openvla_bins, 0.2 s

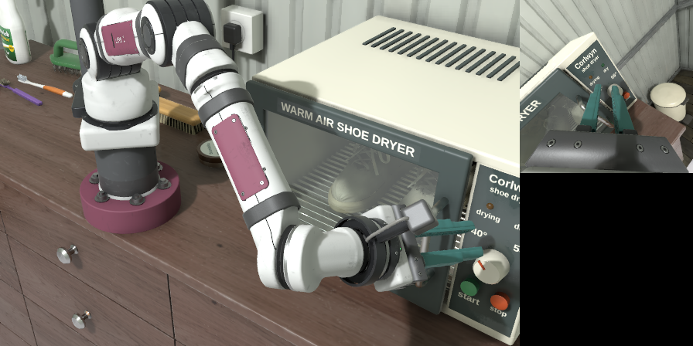R 234 77 708, 84 0 54, 21 93 -32, 19. Camera 636, 0 -85 -53

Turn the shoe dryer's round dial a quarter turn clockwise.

132 140 132 151 138 113 153
